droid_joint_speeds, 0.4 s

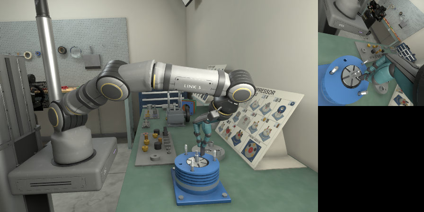R joints 38 59 42 50 -4 104 -125, 500 -90 134, -2 4 -100, -50 86 4, 1, tips 12 30 104, 20 42 105, 5 45 104. Torso joints 487. Base. Camera 363 -629 368, 2 98 -20, 100 -2 -4

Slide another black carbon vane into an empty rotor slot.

[-0.01, 0.01, 0.00, -0.01, 0.00, 0.00, 0.00, 1.00, 0.000, 0.000, 0.000, 0.001, 0.003, 0.002, 0.001, -0.003, -0.001, 0.000, 0.000, 0.000, 0.000]
